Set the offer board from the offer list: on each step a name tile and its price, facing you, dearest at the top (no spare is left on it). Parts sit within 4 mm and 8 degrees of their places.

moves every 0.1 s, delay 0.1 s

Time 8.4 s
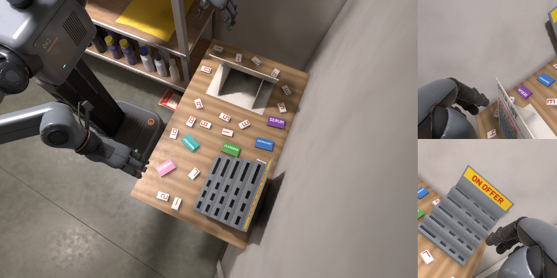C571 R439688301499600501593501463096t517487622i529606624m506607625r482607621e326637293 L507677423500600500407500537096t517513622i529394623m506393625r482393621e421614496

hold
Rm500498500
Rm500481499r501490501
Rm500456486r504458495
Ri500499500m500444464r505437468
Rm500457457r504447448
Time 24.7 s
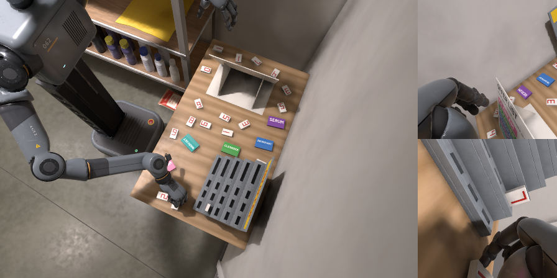C571 R467779276485587452587488451012t515527623i525566624m506544571r487541563e372700296 L507677423500600500407500537096t517513622i529394623m506393625r482393621e421613495

Rt502505499m500500497r500500497
Rm500500497
Rt501507499i500493499m500500497r500501497
R500499499501500500500
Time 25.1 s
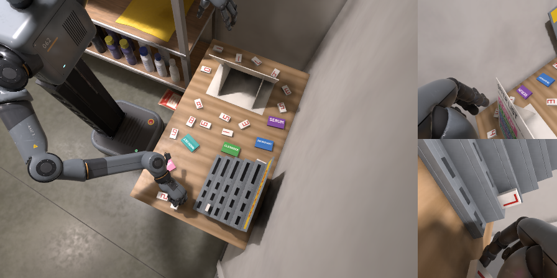C571 R467776276485587452587488451013t516526623i525567624m506544567r487541559e371699295 L507677423500600500407500537096t517513622i529394623m506393625r482393621e421613495

R501492498506500500500m500501498
R503484496511499501500m500501498r500501499
R506476493516498500500t501508499i499492498
R509470492520498499500t501507499i499493498r500501499
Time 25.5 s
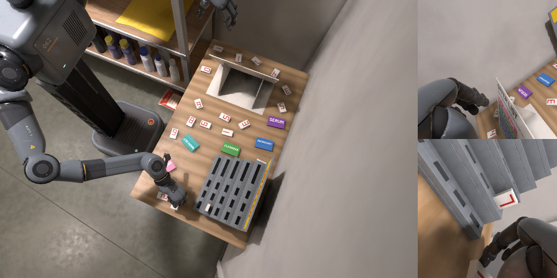C571 R467773275485590459587493451014t516526623i525567625m506545564r487542557e370696293 L507677423500600500407500537096t517513622i529394623m506393625r482393621e421613495

R511464491524498496500t501509498i499491497
R512462491526498493500t502511498i499490497
R513462492526497490500t502513497i499488497
R513463492526497486500t503514496i499487496e491480492
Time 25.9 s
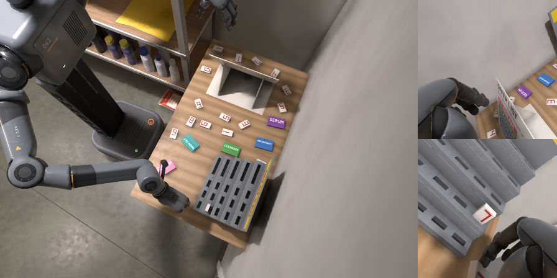C571 R472759273491599491588504453013t515526623i525566624m506545563r486543556e367687289 L507677423500600500407500537096t517513622i529394623m506393625r482393621e421614495

R511468493525498482500t503516496i499485495
R510473494523499479500t503516496i499484495
R508480496521499477500
R508485499519500474500
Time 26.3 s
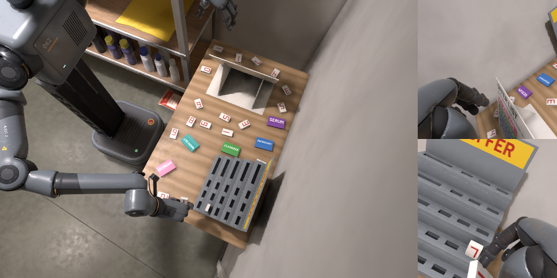C571 R478745271515595526590497457012t515527623i525566624m506545563r486543556e362681286 L507677423500600500407500537096t517513622i529394623m506393625r482393621e421614495

R507492503517502473500
R507498507516504472500
R508503511515507472500
R508508515514511473500
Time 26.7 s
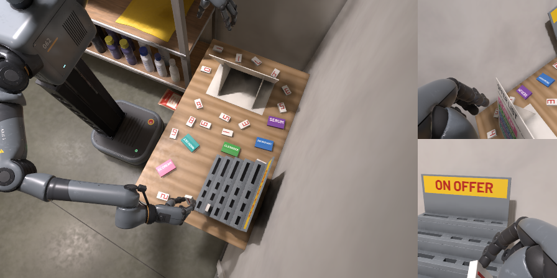C571 R483739273550572547584473452012t515527623i525566624m506545563r486543556e356690288 L507677423500600500407500537096t517513622i529394623m506393625r482393621e421614496

R508513520513515476500
R509517524513519480500
R511517528513524485500
R513516531512526490500t505516496e504521523
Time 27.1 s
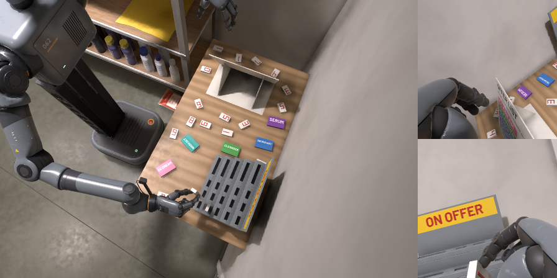C571 R488743280581540544558459430012t515527623i525566624m506545563r486543556e353716303 L507677423500600500407500537096t517513622i529394623m506393625r482393621e421614495

R514514531512528496500e512512515
R513514528512529502500e519511516
R512513525512529506500
R511512522513527508500
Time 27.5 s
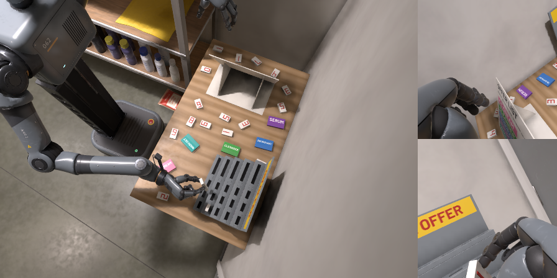C571 R494748290595529512521470407012t516527623i525566624m506545563r486543556e357722310 L507677423500600500407500537096t517513622i529394623m506393625r482393621e421614495

R510512519514527508500
R508514515515526508500
R506515511515524506500
R505515508515522504500
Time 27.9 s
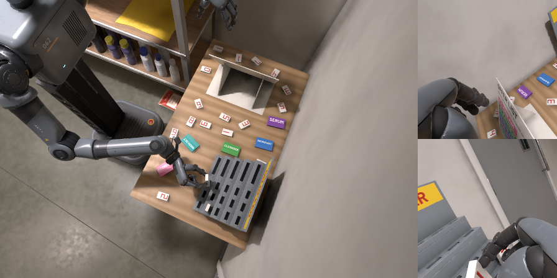C571 R497755296590541482484490402013t516527623i525566624m506545563r486543556e370727323 L507677423500600500407500537096t517513622i529394623m506393625r482393621e421614495

R503517505514519502500
R502518502513516501500
R502518500510512500500t503514497i499487496
R502517500508509499500t504516496i499485495
